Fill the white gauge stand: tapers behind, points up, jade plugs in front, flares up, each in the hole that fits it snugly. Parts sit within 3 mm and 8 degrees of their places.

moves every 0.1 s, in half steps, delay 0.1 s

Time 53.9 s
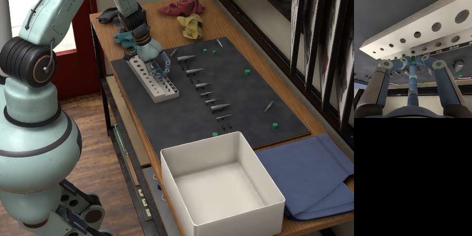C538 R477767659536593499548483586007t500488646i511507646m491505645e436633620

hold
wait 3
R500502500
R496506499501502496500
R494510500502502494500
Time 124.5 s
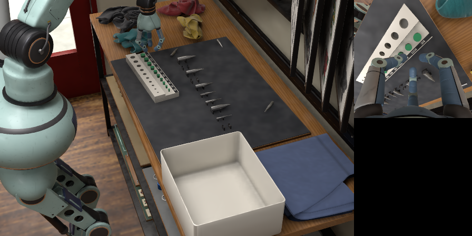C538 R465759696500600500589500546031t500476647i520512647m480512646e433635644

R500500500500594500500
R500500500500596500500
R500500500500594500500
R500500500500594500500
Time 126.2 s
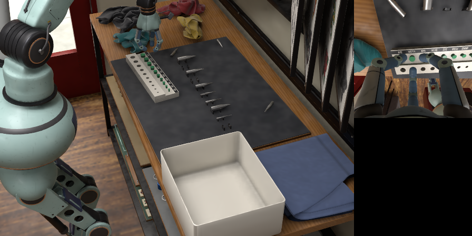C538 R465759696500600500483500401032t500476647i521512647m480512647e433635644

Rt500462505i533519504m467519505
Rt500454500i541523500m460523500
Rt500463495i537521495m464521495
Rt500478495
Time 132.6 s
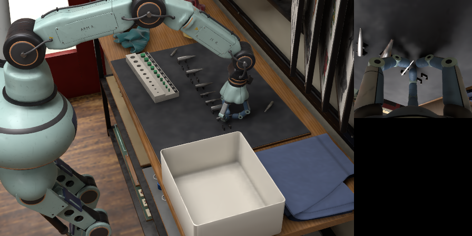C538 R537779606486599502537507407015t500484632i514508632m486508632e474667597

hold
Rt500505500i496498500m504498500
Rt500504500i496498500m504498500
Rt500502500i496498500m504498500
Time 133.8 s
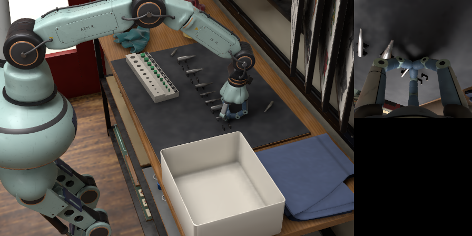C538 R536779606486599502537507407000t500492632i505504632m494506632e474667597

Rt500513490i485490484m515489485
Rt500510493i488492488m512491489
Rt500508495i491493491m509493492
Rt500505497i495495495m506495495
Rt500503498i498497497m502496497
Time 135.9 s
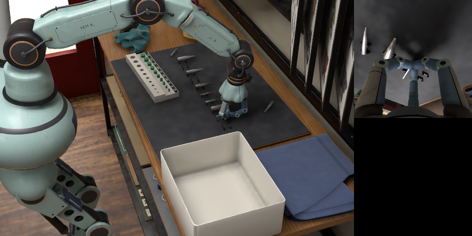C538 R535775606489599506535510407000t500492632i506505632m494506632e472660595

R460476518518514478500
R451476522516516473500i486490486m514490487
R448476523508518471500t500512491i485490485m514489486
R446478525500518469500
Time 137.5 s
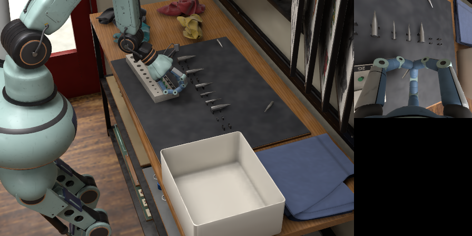C538 R494760626573565482484491402000t500492632i506505632m494506632e443632630

R459496522494512463500i493495494m506495495
R461498520495512464500t500503498i497497497m503496497
R466500518495510464500
R468502518496508462500
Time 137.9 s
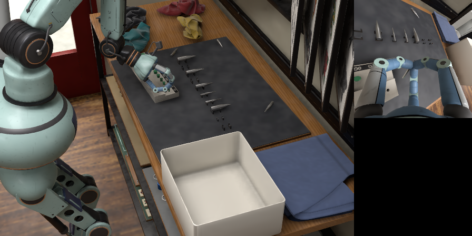C538 R486758630585546474474493404000t500492632i506504632m494505632e439644647

R469502516498508462500
R471502517498506462500
R473504515498506460500
R474506513498504462500
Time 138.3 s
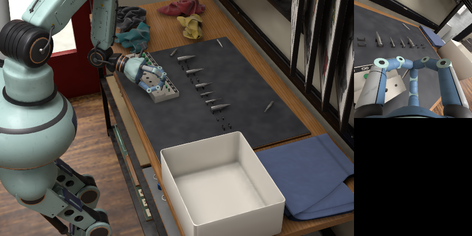C538 R479757634594516468468501405000t500492632i506504632m494505632e433661660

R476506512497504464500
R480506511499504466500
R488508507499502479500
R495510503
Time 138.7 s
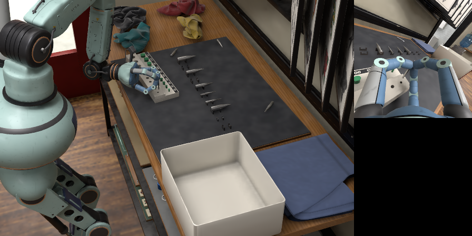C538 R475758636594496466467507406000t500492632i506504632m494505632e429676666

hold
hold
hold
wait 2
R500502500497500503500
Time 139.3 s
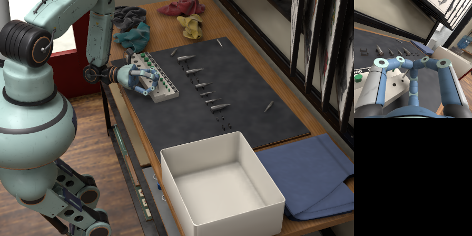C538 R475759636594494466467507406000t500491632i506504632m494505632e429677666

R498506501492500506500
R497508503490500508500
R499508502
R502506499
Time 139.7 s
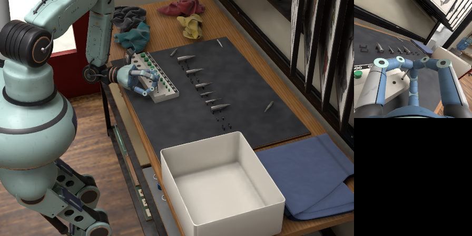C538 R474760636594496466466501406000t500491632i506504632m494505632e429677666

R503506497
R503506497
R501508498
R500508500
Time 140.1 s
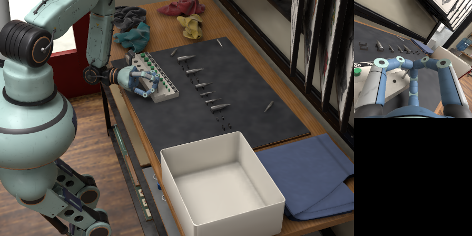C538 R475761636594496466466501406000t500491632i506504632m494505632e430679666

R499510502
R500510500
hold
hold
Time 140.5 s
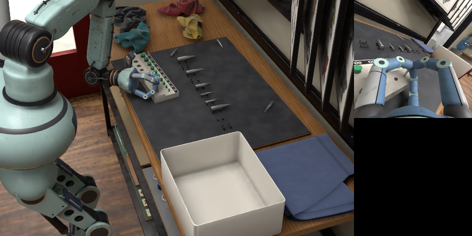C538 R475763636594496466466501406000t500491632i506504632m494505632e430680666

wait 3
Rm502497497
Rt500499499i500500498m499499498
R500500500t500495500i505502500m494501500
Rt500492501i508504501m492503501
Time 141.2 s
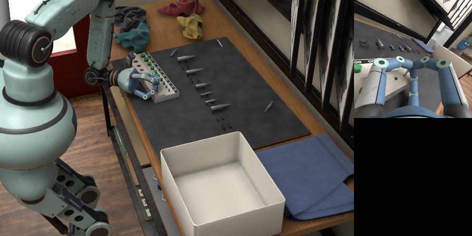C538 R475763636594496466466501406001t500491631i507504632m494506631e430680666

Rm491503502
Rm491503503
Rm491502503
Rm490501503
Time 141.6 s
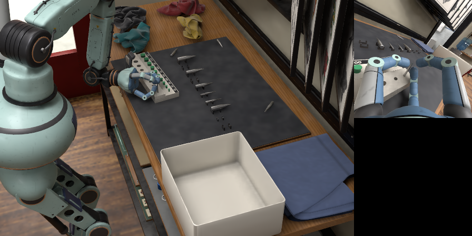C538 R474763636594496466466501406015t500483633i514508633m490508631e429680666

R502502501500500500500m490501503
Rm489501504
R502502501
R502498499m489500504
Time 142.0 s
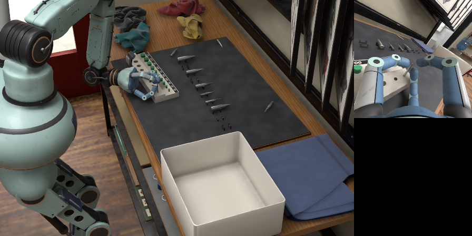C538 R474762636594497466466500406016t500483633i515508633m488509631e429679666

R502496499m488500504
R502494501
R498490501m491500503
R489486503499498502500
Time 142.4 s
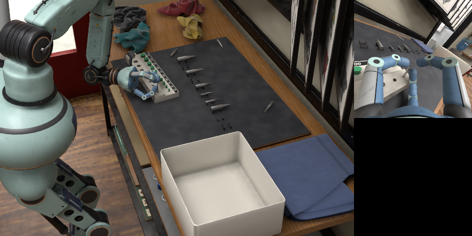C538 R474761636594497466466500406020t500483633i515508633m482509633e429677666

R482482503500498506500m497500502
R485480502502496517500m505500499
R492480500503494526500m508500498
R499484496504496532500
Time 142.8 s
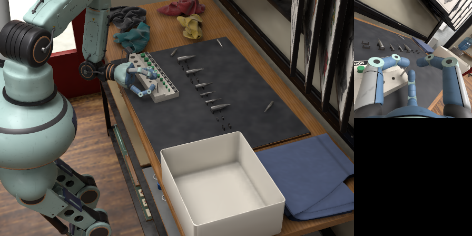C538 R471757636595509470470497405020t500483633i515508633m482509634e426666666

R504486495503496536500m504499498
R507488496502494538500
R509490496504494538500
R513490497505496536500
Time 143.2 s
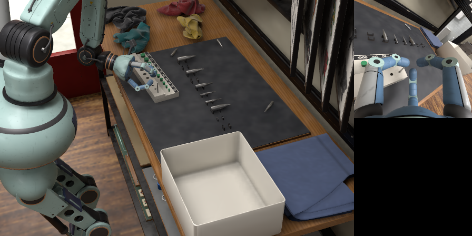C538 R472755635590535474475492404018t500483633i515508633m485508633e428647657

R515490498505494536500
R517494498505492536500
R519496499506490537500
R521496498506488537500
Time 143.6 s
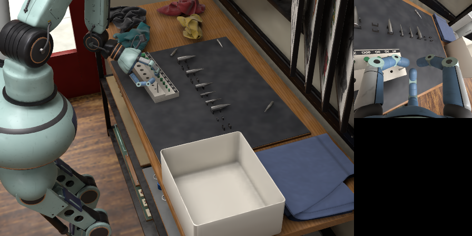C538 R475755635580556479482489402018t500483633i515508633m485508633e431631642

R523496498506488537500
R525498499509488536500
R529502500511486534500
R533504501511484534500
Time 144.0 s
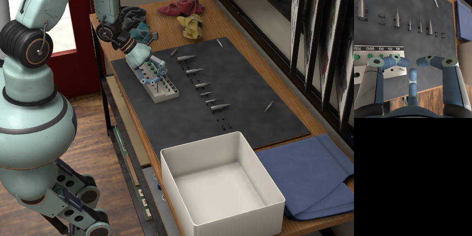C538 R480755635564576489494491401018t500483633i515508633m485508633e433621626

R533504501512484532500
R535506501512482530500
R537508502514482531500
R541510503516482531500
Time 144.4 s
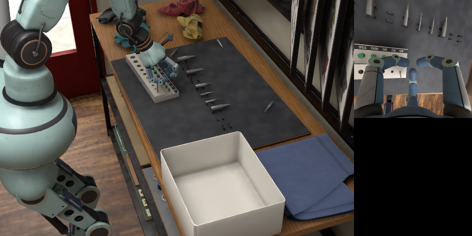C538 R487757636544590503508500400018t500483633i515508633m485508633e438618615

R543512503517482529500
R543512503517482528500
R546514506519480528500
R551516510515480527500
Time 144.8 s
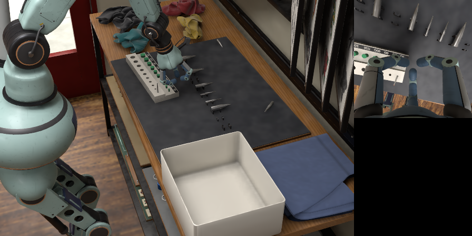C538 R495760637522596519520515403018t500483633i515508633m485508633e447624609

R551520510509482529500
R549522511496484528500
R549524511485484525500
R545524510476486518500
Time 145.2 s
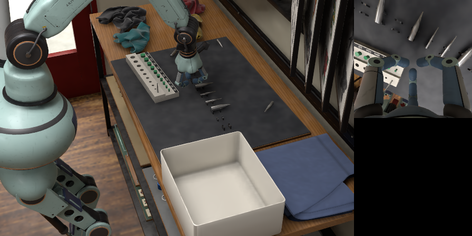C538 R506764640498597522529522407018t500483633i515508633m485508633e457637609

R542522512472488513500
R538522512469488506500
R532522511471490500500
R517516507484494500500
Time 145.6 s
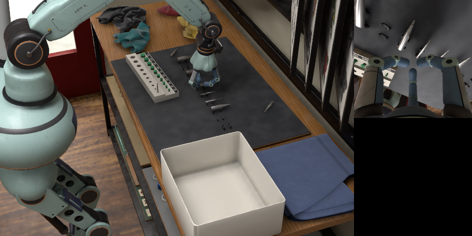C538 R514769641488599501536505407018t500483633i515508633m485508633e463650617

R505510504
hold
R498500499501500498500
hold
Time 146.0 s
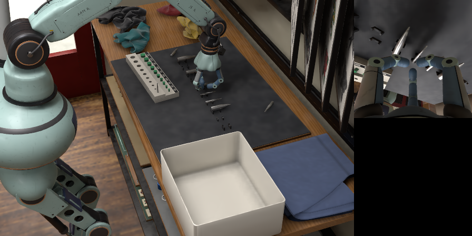C538 R516771642489599496538501407018t500483633i515508633m485508633e463652618

R500500500
hold
hold
R519506497
R538512496500502500500
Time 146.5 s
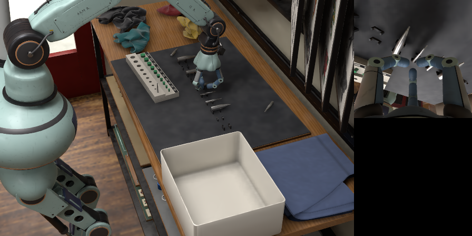C538 R518772641489599496538500407018t500483633i515508633m485508633e464653618

R536516495
R525520499
R515524500
R506524500
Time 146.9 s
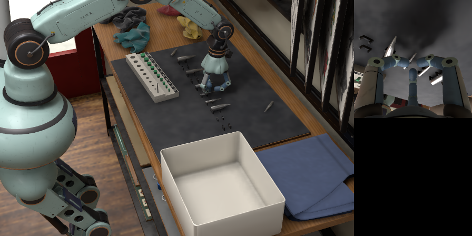C538 R523775641488599496537501407018t500483633i515508633m485508633e467661617

R500518500
R500510500
R500506500
R500502500
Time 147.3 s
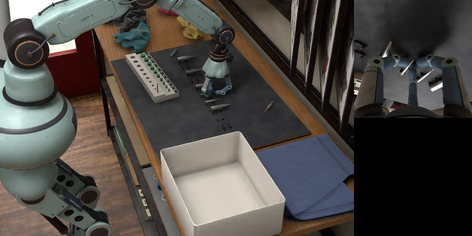C538 R524779641489599496537500407018t500483633i515508633m485508633e467663618

hold
Rt500505500i495497500m504498500
hold
Rt500505500i495497499m504498500
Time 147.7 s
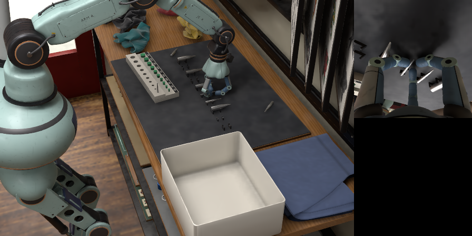C538 R524779641489599496537500407010t500487633i511506633m489506633e467663618

Rt500505500i495497499m505498500
Rt500499500i495497500m504498500
Rm504497500
Ri496497500m504497500
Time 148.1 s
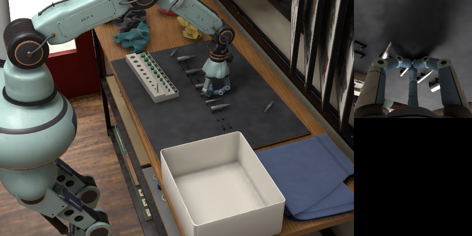C538 R524779641489599496537500407003t500488633i507504633m492504633e467663618

Rt500504498i496498497m504498497
Rt500511494i488494490m511494490
Rt500503498i495498496m505498496
Rt500508494i488493490m512493490
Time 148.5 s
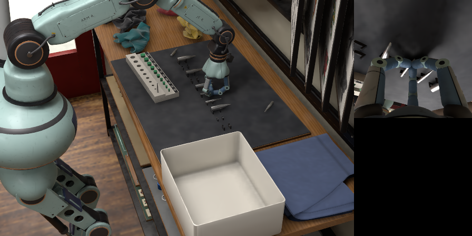C538 R524779641489599496537500407001t500488633i505503633m494504633e467663618

Rt500513490i482489482m518489483
Rt500515488i479488479m521488480
hold
hold
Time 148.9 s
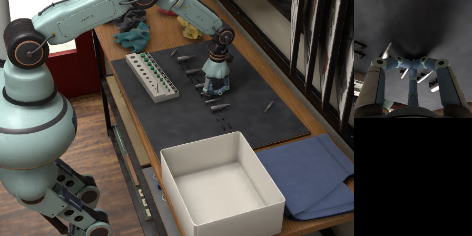C538 R524779641489599496537500407000t500489632i505502633m495503632e467663618

R494484498502502501500
R484468498506502502500
R465460492513504499500
R445458487520508495500
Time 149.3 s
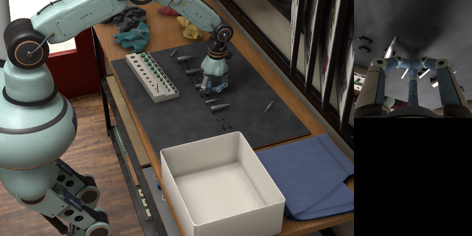C538 R518772640490599503535507406000t500489632i505502633m495503632e465654616

R429456485525512490500
R421456485525514484500
R419458484519516476500
R421460487510516472500
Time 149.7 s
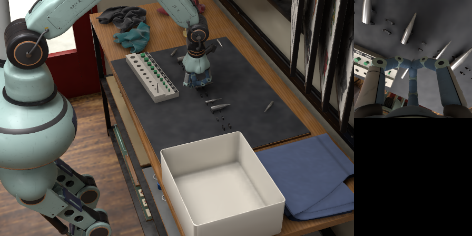C538 R504764638503598519527517405000t500489632i505502633m495503632e454631609

R426466490500516471500
R432472492491518471500
R437476495490518468500
R442480499492516467500
